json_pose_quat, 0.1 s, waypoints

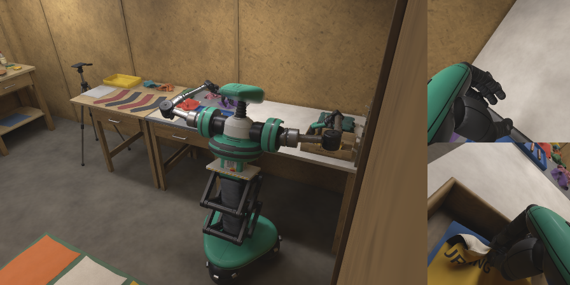R 470 -361 51, 1 12 -99, 1 99 12, 0, tips 16 37 124, 21 52 126, 5 50 126, -13 49 122, -28 51 110. L 448 247 200, 14 -10 -99, -80 57 -17, 29, tips 15 -25 124, 21 -69 125, 4 -69 125, -13 -69 122, -28 -71 109. Base. Camera -1395 -652 1164, 74 42 -53, 46 -89 -5
{"right": {"position": [0.470, -0.361, 0.051], "rotation": [0.005, 0.004, 0.998, 0.060], "gripper": 0.000, "thumb": [0.016, 0.037, 0.124], "index": [0.021, 0.052, 0.126], "middle": [0.005, 0.050, 0.126], "ring": [-0.013, 0.049, 0.122], "little": [-0.028, 0.051, 0.110]}, "left": {"position": [0.448, 0.247, 0.200], "rotation": [0.039, -0.458, 0.885, -0.074], "gripper": 0.029, "thumb": [0.015, -0.025, 0.124], "index": [0.021, -0.069, 0.125], "middle": [0.004, -0.069, 0.125], "ring": [-0.013, -0.069, 0.122], "little": [-0.028, -0.071, 0.109]}, "base": [0.000, 0.000, 0.000]}

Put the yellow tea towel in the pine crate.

{"right": {"rotation": [0.006, 0.003, 1.000, 0.030], "gripper": 0.028, "thumb": [0.015, 0.024, 0.125], "index": [0.021, 0.070, 0.126], "middle": [0.004, 0.068, 0.125], "ring": [-0.013, 0.068, 0.122], "little": [-0.028, 0.067, 0.110]}, "left": {"position": [0.448, 0.247, 0.201], "rotation": [0.039, -0.459, 0.884, -0.077], "gripper": 0.030, "thumb": [0.015, -0.024, 0.124]}, "base": [0.001, 0.000, 0.001]}
